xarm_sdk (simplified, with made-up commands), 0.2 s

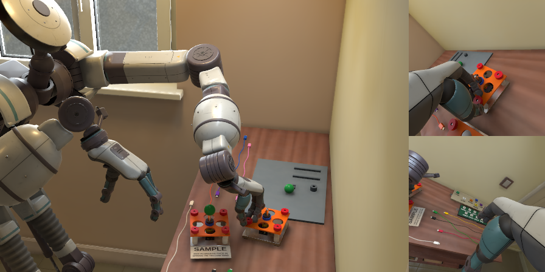R 618 -331 318, 0 0 -100, 100 0 0, 119, tips 21 -14 152, 30 130 154, 6 130 155. L 789 61 73, 1 2 -100, -37 -93 -2, 17, tips 22 -39 153, 34 -77 155, 9 -76 154. Base. Camera 1216 -1280 1059, -35 82 -45, 92 40 1
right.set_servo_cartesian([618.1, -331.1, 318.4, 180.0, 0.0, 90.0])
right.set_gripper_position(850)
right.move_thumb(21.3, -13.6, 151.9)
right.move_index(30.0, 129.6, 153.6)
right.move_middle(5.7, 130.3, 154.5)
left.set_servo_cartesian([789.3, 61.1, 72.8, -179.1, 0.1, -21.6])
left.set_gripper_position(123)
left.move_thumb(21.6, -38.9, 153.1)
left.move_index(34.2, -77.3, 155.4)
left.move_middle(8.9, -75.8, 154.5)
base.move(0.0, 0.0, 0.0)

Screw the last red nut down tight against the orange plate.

right.set_servo_cartesian([618.0, -330.9, 319.0, 180.0, 0.0, 90.0])
left.set_servo_cartesian([788.3, 62.0, 73.8, -179.1, 0.1, -44.1])
left.set_gripper_position(0)
left.move_thumb(24.6, -68.9, 141.0)
left.move_index(31.2, -60.3, 148.4)
left.move_middle(7.8, -62.8, 147.5)
